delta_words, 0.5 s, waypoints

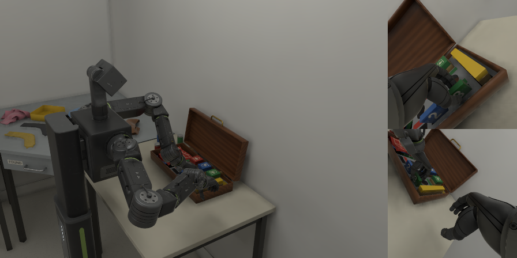R 68 901 1290, 11 98 18, 52 -21 83, 43, tips 12 12 104, 18 67 105, 3 68 105, -11 68 102, -24 69 92. L 5 985 1514, 5 100 2, -89 5 -46, 24, tips 12 -21 104, 18 -58 105, 3 -58 105, -10 -58 102, -24 -60 92. Base. Camera 1048, 1 42 91, 100 -2 0

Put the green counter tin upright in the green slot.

R open 1t500500500i500500500m500500500r500500500 L up 32 away 1 open 3t500501500i500498500m500498500r500499500l500499500 B500500500
